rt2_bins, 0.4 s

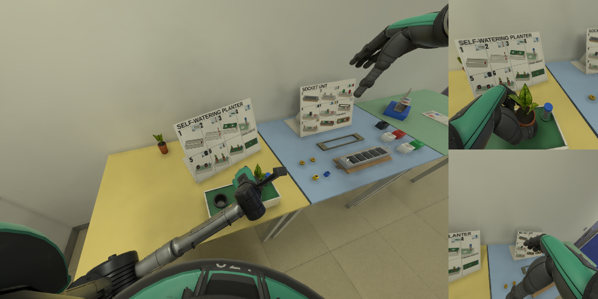R 476 -269 514, 29 17 -94, 93 -27 24, 96, tips 15 -12 123, 21 106 124, 4 106 125, -13 107 122, -28 104 102. L 396 -84 156, 30 -47 -83, -84 -54 0, 25, tips 15 -18 124, 14 -72 125, 6 -45 63, -10 -42 56, -22 -41 51. Base. Head 5 46. Camera 87 7 648, 68 6 -73, 9 -100 0

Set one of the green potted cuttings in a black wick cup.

0 128 128 128 128 128 128 0 128 128 128 128 128 128 128 128 128 128 128 128 128 128 128 127 126 127 128 128 128 230 128 128 128 128 128 128 128 128 128 128 128 128 128 128 128 128 128 128 128 128
